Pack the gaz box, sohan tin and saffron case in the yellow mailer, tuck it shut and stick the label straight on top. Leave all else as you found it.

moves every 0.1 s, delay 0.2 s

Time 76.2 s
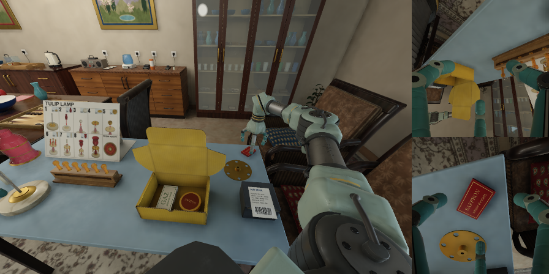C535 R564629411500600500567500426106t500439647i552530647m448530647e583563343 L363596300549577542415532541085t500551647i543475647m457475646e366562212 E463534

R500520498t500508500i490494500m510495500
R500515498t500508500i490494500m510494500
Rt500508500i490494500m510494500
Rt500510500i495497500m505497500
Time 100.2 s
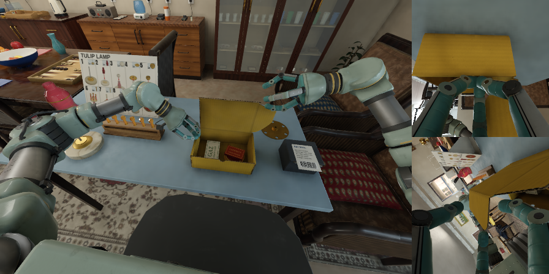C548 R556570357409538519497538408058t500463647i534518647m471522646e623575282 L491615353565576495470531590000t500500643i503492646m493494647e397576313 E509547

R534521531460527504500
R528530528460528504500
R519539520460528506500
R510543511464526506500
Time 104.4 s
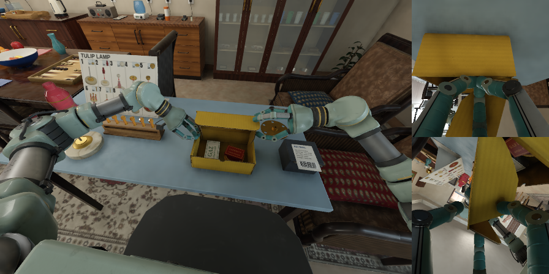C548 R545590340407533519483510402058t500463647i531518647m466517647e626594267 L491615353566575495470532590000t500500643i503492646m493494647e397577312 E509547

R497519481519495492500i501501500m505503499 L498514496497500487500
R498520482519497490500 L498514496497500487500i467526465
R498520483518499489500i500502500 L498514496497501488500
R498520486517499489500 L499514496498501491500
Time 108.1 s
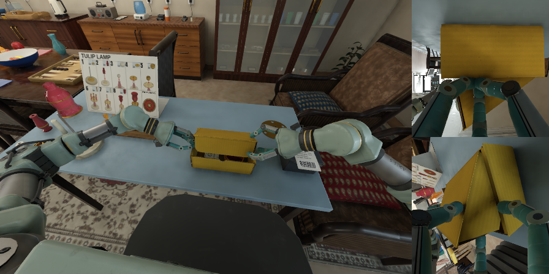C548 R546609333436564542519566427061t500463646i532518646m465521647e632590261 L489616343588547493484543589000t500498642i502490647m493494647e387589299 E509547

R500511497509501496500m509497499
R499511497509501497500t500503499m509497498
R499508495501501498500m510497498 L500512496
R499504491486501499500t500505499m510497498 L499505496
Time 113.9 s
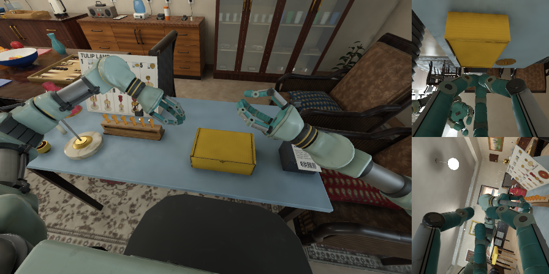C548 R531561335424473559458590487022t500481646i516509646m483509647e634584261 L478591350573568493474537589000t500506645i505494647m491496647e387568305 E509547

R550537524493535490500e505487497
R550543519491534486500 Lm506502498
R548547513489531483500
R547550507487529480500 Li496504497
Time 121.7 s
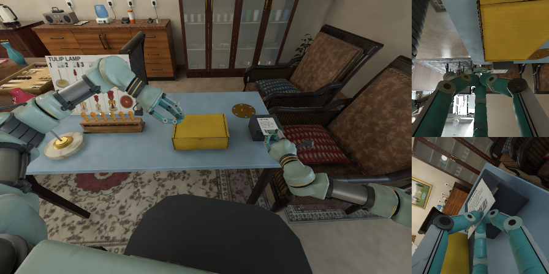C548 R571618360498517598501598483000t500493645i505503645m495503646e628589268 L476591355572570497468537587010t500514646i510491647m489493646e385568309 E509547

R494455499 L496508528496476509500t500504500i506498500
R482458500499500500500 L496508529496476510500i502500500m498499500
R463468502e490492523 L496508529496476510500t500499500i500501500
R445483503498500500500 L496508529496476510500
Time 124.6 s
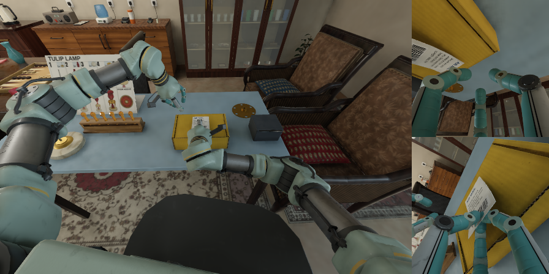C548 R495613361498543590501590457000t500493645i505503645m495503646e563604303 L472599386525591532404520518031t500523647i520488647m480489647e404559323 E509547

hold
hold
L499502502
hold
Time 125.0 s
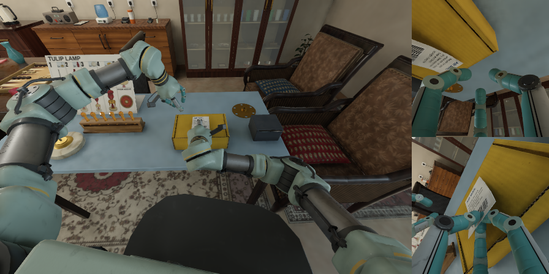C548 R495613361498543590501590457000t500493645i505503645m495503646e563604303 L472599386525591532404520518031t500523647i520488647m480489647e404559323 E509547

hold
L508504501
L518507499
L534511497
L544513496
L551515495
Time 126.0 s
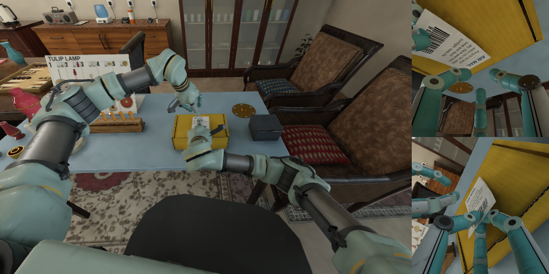C548 R495613361498543590501590457000t500493645i505503645m495503646e563604303 L493606384525591532404520518031t500523647i520488647m480489647e418562329 E509547

L502524501
R499502502 L499520501
L498518499
L497518498
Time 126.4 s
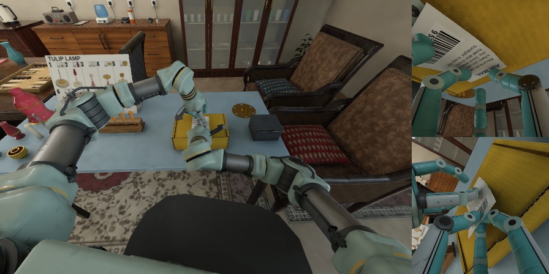C548 R495613361498543590501590457000t500493645i505503645m495503646e563604303 L495613384525591532404520518029t500522646i520488647m480489647e420567329 E509547

L498519498t500503501i501501500
L498519499i502502500
Lt500506503i503503501
L499518499t500507503
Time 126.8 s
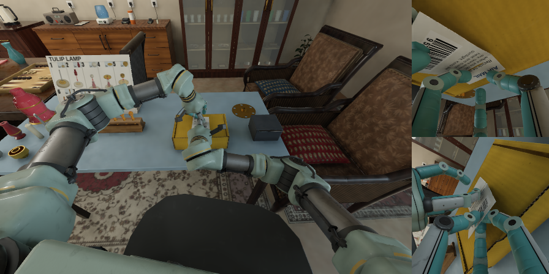C547 R495613362498542591501591458000t500493645i505503645m495503646e563604304 L495614384526591534404520519027t500519644i518486646m480489647e419568330 E509547

Lt500508504i504504502
Lt500509504i505504502
Lt500510505i505505502
Rt500514492i482490487m519489486 L499518499497499500500t500511505i506505502
Rt500499500i499500500m501500500 Lt500511505
Rt500499500i501501500m499501500 Lt500512505i507505502
Rt500498500i502501500m498501500 Lt500512505
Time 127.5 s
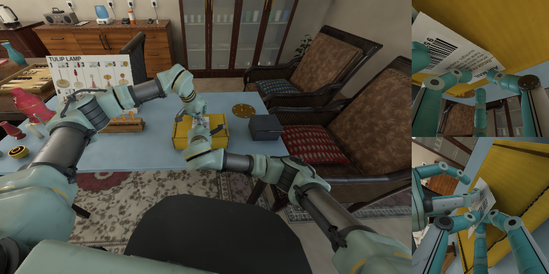C547 R495613362498542591501591458000t500492645i505503646m495503646e563604304 L495613384526591534404520519027t500520645i517488646m480489647e419568330 E509547

Rt500497499i502501499m497502499 Lt500513505i508504502
Rt500495500i504502500m493504500 Lt500513505
Rt500495500i504502500m492504500 Lt500514505i509503502
Rt500498501i504502501m491504501
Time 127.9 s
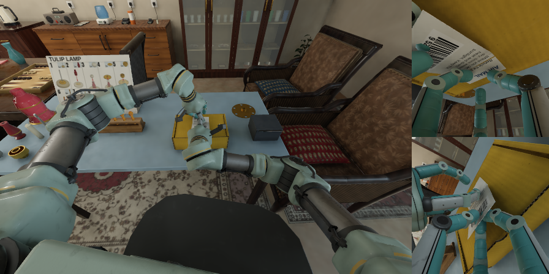C547 R495613362498542591501591458004t500488645i509505646m493504646e563604305 L495613384525591534404520518027t500520645i518489646m480489647e419568330 E509547

Ri503501501m491503502 Lt500515505i509503502
Ri503501500m492503502 Lt500515505i509502502
Ri501500500m493502502 Lt500515505i509501502
R498503502m494501502 L497520500t500515505i509501502
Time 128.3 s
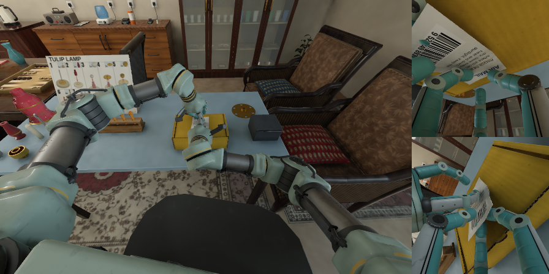C547 R495613362498542591501591458014t500485646i513508647m488508645e563604305 L495613384525591534404520518028t500521646i519490646m480489647e419568330 E509547

Lt500516505i509500502
hold
Rm498499501 Li510499502
Rm503499500 Li510499503
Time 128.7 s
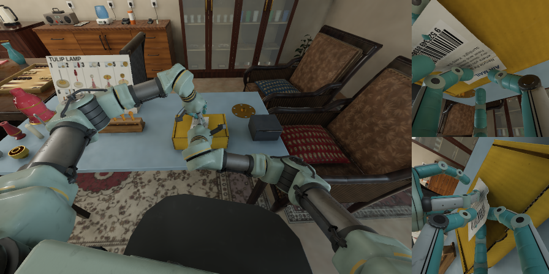C547 R495613362498542591501591458017t500485646i514508647m484509647e562604305 L495613384525591534404520518028t500521646i519491646m480489647e419568330 E509547

R499503503m504499499
R497503503 Li510498503
R496503502 Lt500517505
R496503500
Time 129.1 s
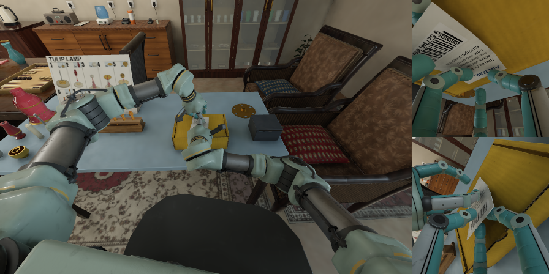C547 R495613362498542591501591458016t500485646i514508647m485508647e563604305 L495613384525591534404520518028t500521646i519490646m480489647e419568330 E509547

R497503498 Li510497503
R498502496 Li510497504
R499501497
R499502499 Li510496504
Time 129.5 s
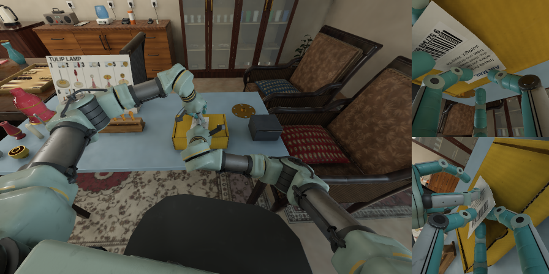C547 R494613361498542590501591458015t500485646i513508647m486508646e562604304 L495613384525591534404520518028t500521646i519490646m480489647e419568330 E509547

R499502501 Li511496504
Li511495504
hold
hold
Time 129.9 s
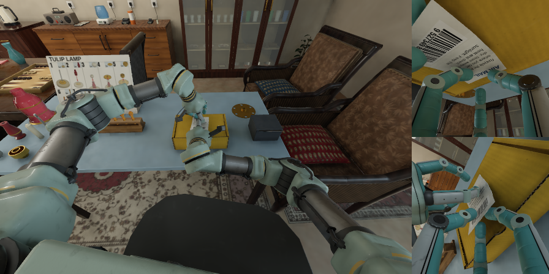C547 R494612360498542591501591458015t500485646i513508647m486508646e562605304 L495613384526591534404520519028t500521646i519490646m480489647e419568330 E509547

Li511494504
hold
R498504504 Lt500518505i512493504
hold
Li512493505
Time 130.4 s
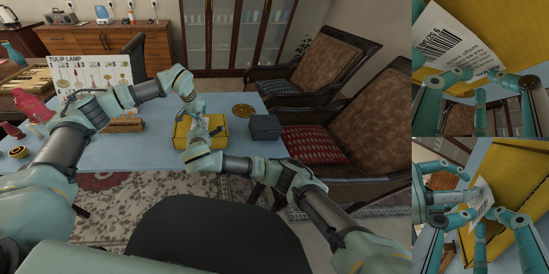C547 R494612360498542591501591458015t500485646i513508647m486508646e562605304 L495613384526591534404520519028t500521646i519490646m480489647e419568330 E509547

hold
Li512492505
hold
Li513491505
R499503500t500496500i503502500m497501500
R499502496 Li513491505
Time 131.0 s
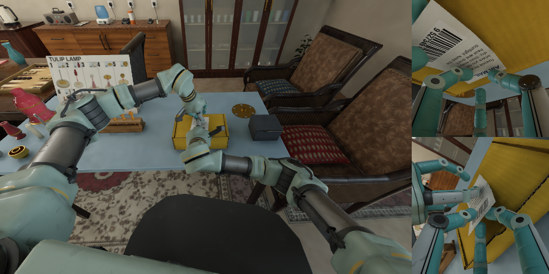C547 R494613360498542591501591458015t500485646i513508647m486508646e561605304 L495613384526591534404520519028t500521646i519490646m480489647e419568330 E509547

R502500489499499500500 Li513491505
R507497484499496500500m499501500
R516495487497492499500 Li514491505
R527495497495487498500
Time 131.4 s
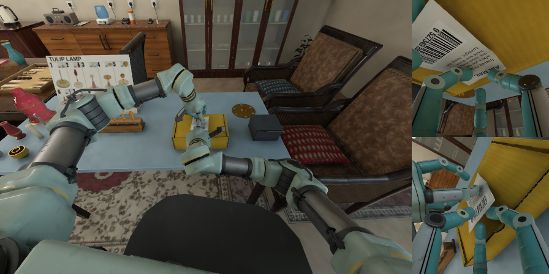C547 R494612358497543590501590457022t500481646i516509647m484509646e562607303 L495613384526591534404520519028t500521646i519489646m480489647e419568330 E509547

R536495508493483498500 Li514491505
R540496514491481498500
R541496517491480498500 Li515490504
R539498519491480498500
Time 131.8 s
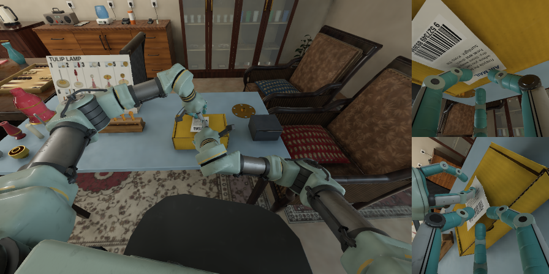C547 R503610356485547587510588454022t500481646i516510647m483510646e581599303 L495613384526591534404520519028t500521646i519489646m480489647e419568330 E509547

R531502520493484499500
R519509520496490500500
R508516517 Li515493504
R502521512 Li515494504
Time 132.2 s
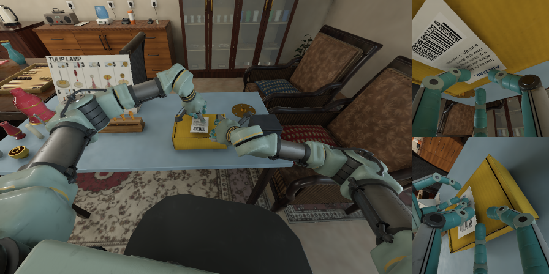C547 R514609361469555577522583449022t500481646i516510647m483510646e599588300 L495613384526591534404520518030t500521646i520486647m480489647e418568330 E509547

R500522507
R500522504 Li515495504
R499520502
R499522503 Li514496504
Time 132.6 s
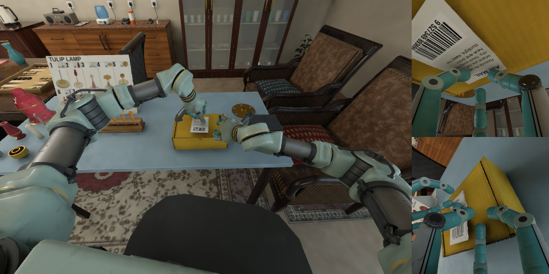C547 R516614364467556576523583449021t500481646i516507646m483509646e599590299 L495613384526591534404520518030t500521646i520486647m480489647e418568330 E509547

R499521503i502506502
Ri502510503m498506502 Li514497504
Ri503513504m499511503
R498518505i503516504m499513503 Li514497504
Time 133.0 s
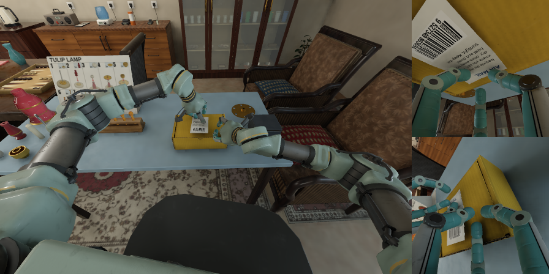C547 R516616364467555577522583450017t500481646i515499644m484501644e599591299 L495613385526590534404520519030t500522646i520487647m480489647e418568331 E509547

Ri504518504m498515503 Li514498504
Ri504519504m498516503 Lt500516505
Ri504520505m498517504
Ri505521505m497517504 L497520500497498501500i514499504
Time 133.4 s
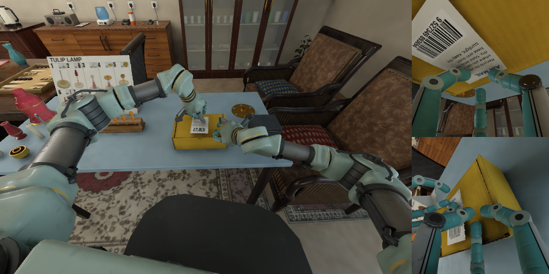C547 R516616365467555577523583450017t500481646i515500644m484502645e599591300 L495613385526590534404520519030t500522646i520487647m480489647e419568331 E509547

R499519504i505522505m496516504 L497520500497496501500
Ri505523504m496517503 L498520500497494501500
Ri507521504 L497521500497494500500t500515504i514499503
Ri507522504m497518502 L497521501497494500500t500514504i513498503
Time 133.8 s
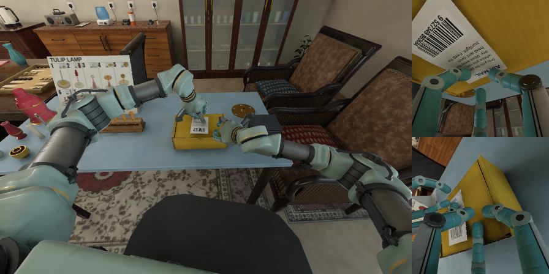C547 R516615365467555577523583450018t500481646i516502645m484504646e599591300 L495613385525590535403520516031t500523646i521488647m480489647e419568332 E509547

Ri507523504m497519502 Li512498503
Ri507524504m497519502
Ri507525504m497520502 L497521500497498501500t500513504i511497503
Ri507526504m497520502 Li510497503
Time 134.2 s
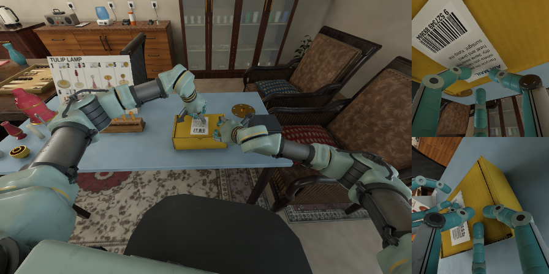C547 R516615365467555577522584450019t500481646i516504646m484506646e599591300 L495613385524590536403521512031t500523646i522489647m480489647e419568332 E509547

Ri507527504m497520502 Lt500513504
Ri507527503m497520502 Lt500512504i509497503
Ri507528503m497520502
Ri507528503m497520502 Li508497503
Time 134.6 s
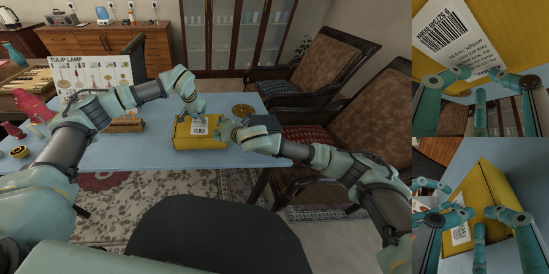C547 R516614365467555577522584450020t500481646i516506646m484508646e599590300 L495613385523591536403521511031t500523646i522489647m480489647e420568332 E509547

Ri507528503m497520502 L498517498t500512503
Ri507529503m497520502 L498514494t500511503i507497503
L498513486
Ri507529503 L498512477i508497503
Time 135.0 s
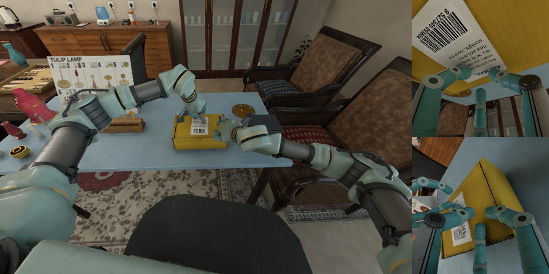C547 R516614365466554577523584451021t500481646i516507646m484509646e599590300 L495613385523591536403520511031t500523646i522489647m480489647e420568332 E509547

Ri507530503 L499512469
Rm497520503 L498513468t500509503
L499513468t500507503e489499496
Ri507530502 L498513469i506497501e491497497
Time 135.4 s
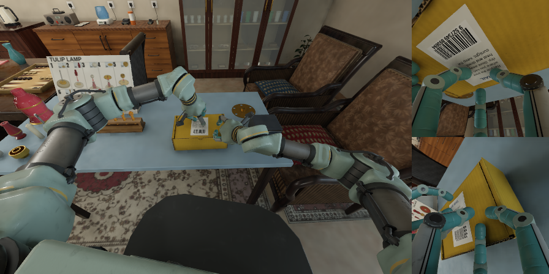C547 R516614365466554577523584451021t500481646i516508646m484509646e600590299 L494613379522591536403520510033t500525647i522488648m480489647e417568330 E509547

L498513477t500505502i505498501
L499512487t500505502i504498501
L499507497t500504502
L501502501i503499501
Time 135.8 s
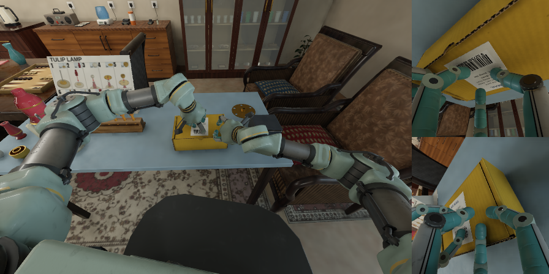C547 R516614365466554577523584451022t500481646i517509647m484510646e600590299 L494613368522591536402520510034t500525647i523487648m480489647e413568329 E509547

Rm496519503 L503497501t500504502i502499500
Ri506530501 L505493500t500503501i501499500
L506494499t500499500i497501499
L507500498t500496499i496502499
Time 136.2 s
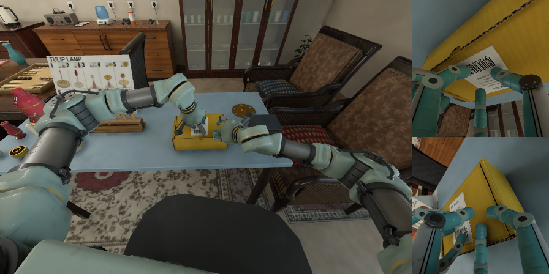C547 R516614365466554577523584451022t500481646i517509647m484510646e600590299 L495613367522591534402520510036t500527648i525487648m480489647e414567329 E509547

L506508499t500495498i496502499
L503514501i497501499
Ri506531502m496519504 L500517502
L498517501
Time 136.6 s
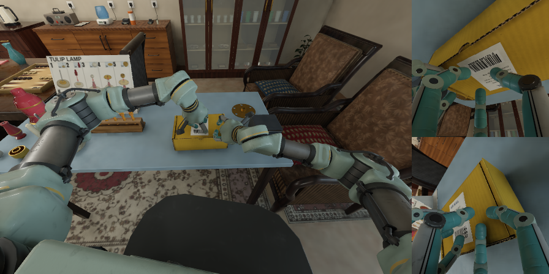C547 R516614365467554577523584451022t500481646i517509647m484510646e600590299 L497612366522591534403520509032t500524647i521488647m480489647e415567330 E509547

Rm495519504 L498514500
L499514500
Ri505531501 L500509502t500503501
L501503503t500504502i502501501
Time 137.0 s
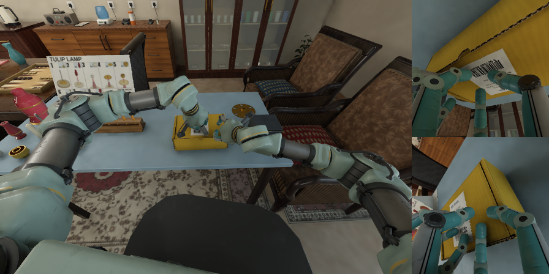C547 R516614365467554577523584451022t500481646i517509647m485510647e600590299 L497614366522591535403520510028t500520645i519488646m480489647e415568330 E509547

L500496505t500505503
Ri504531501m494519503 L499489508t500505503i503501501
L494486523t500505502i501500500
Rm493519503 L491489539t500500499
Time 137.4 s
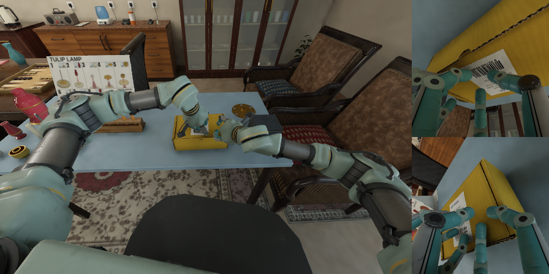C547 R516614365467554577523584451022t500481646i517509647m485510647e600590299 L497613366522591534402520510030t500523647i520489647m480489647e415567330 E509547

Rm493518503 L488496551t500498499
L487501555
L489506543
Ri504531501 L493510527
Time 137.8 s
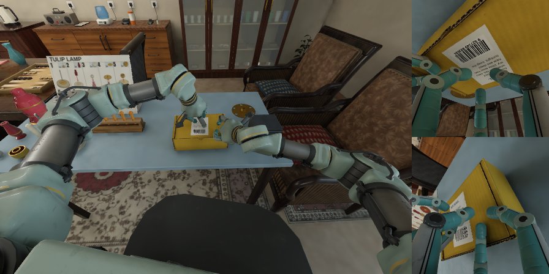C547 R516614365467554577523584451022t500481646i517509647m484510647e600590299 L495609375522591534403520510031t500524647i520489647m480489647e416565330 E509547

L497514513
Rm493518503 L499516506
L499517502
L498517501
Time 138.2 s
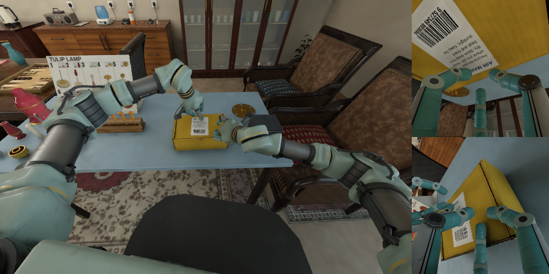C547 R516614365467554577523584451022t500481646i516509647m484510647e600590299 L492611386522591534403520510030t500523647i520489647m480489647e419567331 E509547

L498516500
Ri504530501 L499516500
Rm493517503 Lt500503501
Lt500504502
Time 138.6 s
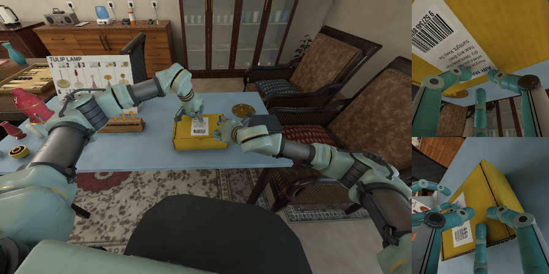C547 R516614365467554577523584451022t500481646i516510647m484510647e600590299 L492613386522591535403520510028t500520646i519488646m480489647e418568331 E509547

Lt500505502
Lt500506503
Lt500507503i502502501
Li503502501
R500522501 L500512501t500508504i503502502
R500515501m492517504 L499505501t500508504
R500504501 L499494501t500509504i504502502
R500490501 L499481501i504501501
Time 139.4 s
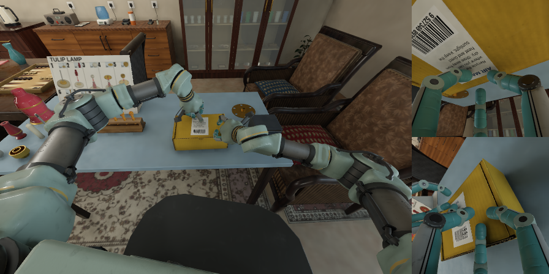C547 R516614365467554577523584451022t500481646i516509647m484510646e600590300 L492613386522591535403520510028t500520645i519488646m480489647e418568331 E509547

R500481499m493514503 L499470502t500508502
R499477497i506521500m496510501 L499467500t500499499i499499499
R499479498i505512500m500497499 L500475499t500495498i498499499
Ri501493500m505488497 L499487499t500495498
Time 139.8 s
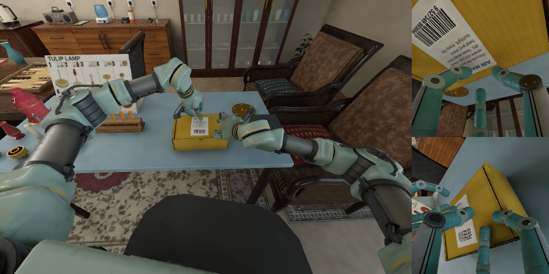C548 R516609363467556576523583449041t500481646i516530648m478524650e600585299 L491607384522591534402520509035t500529649i522490648m480489647e418562329 E509547

R498495501i498478500m505486497 L499496501
Ri497476499m504490498
Lt500499500
Ri498492499
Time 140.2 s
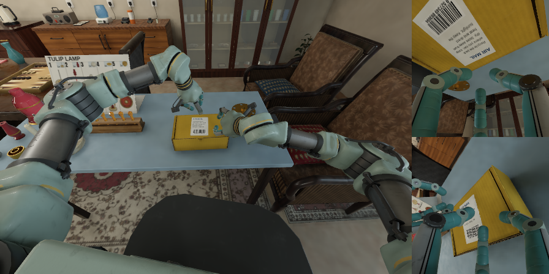C548 R516605363467556576523583449031t500481646i519521648m482513647e600583300 L491601384522591534403520509031t500524647i520489647m480489647e417560330 E509547

hold
hold
R500502501
R500501501
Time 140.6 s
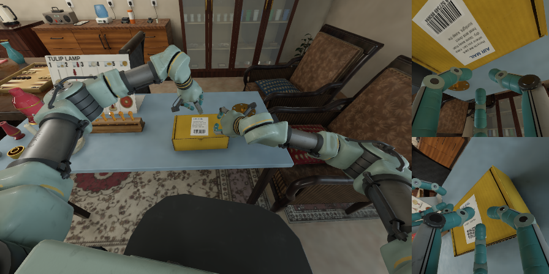C548 R516604363467556576523583449023t500481646i517510647m483510647e600583300 L491601384522591534403520509030t500523647i520489647m480489647e417560329 E509547

hold
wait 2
R503497501t500496500i503502500m497501500 L491498500t500503500i503498500m498498500
R508492501t500488500i510506500m490506500 L482493498t500512500i510494500m490494500
R516484501t500482500i516509500m485509500 L469484496t500517500i515491500m485491500
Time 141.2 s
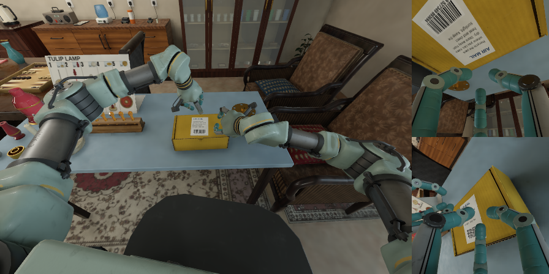C548 R516604363467556576522583449023t500481646i517510647m483510647e600582300 L491601384522591534403520510030t500523647i520489647m480489647e417560329 E509547

R520479502 L460479494
R524475502 L454475493t500507500
R524474502 L451475493500500500500
R525474502 L451474493
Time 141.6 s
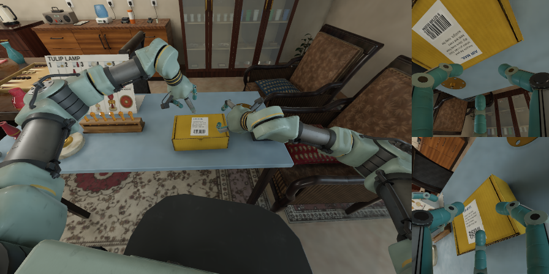C548 R521598363467556576522583449056t500464646i531518647m469518647e604579299 L481596382522591534403520509063t500540647i534481647m466480647e410557327 E509547

R525475502 L452475493
R521479502 L459478494
R516483502 L468484496
R510490502 L480491498
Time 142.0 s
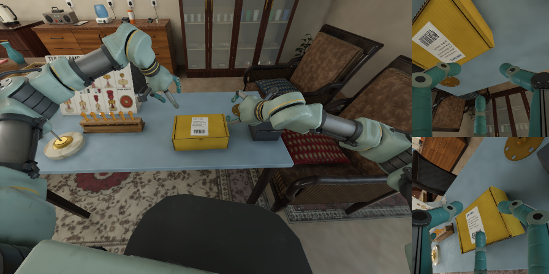C548 R531588363467556576522583449060t500462646i533519647m468519647e612569295 L464585379522591535403520509066t500541647i536480647m464479647e396552319 E509547

hold
hold
hold
hold
